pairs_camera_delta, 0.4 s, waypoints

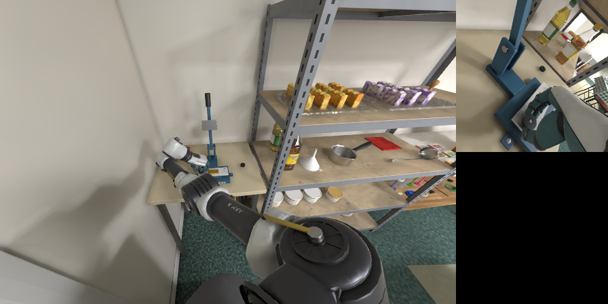R -148 101 832, -1 78 62, 93 -23 30, 21, tips 15 28 124, 24 63 125, 6 65 125, -10 43 56, -22 41 51. Base. Head -44 38. Camera 658, 1 -78 -63

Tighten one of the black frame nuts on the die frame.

position x=+0 y=+0 z=+0 rotation rx=+0.0 ry=-15.3 rz=-12.3 grip=+3 thumb thumb_x=+0 thumb_y=-2 thumb_z=+0 index index_x=+0 index_y=+2 index_z=+0 middle middle_x=+0 middle_y=+2 middle_z=+0 ring ring_x=+0 ring_y=+0 ring_z=+0 little little_x=+1 little_y=+0 little_z=+0 | base forward=+0 left=+0 turn_left=+0.0
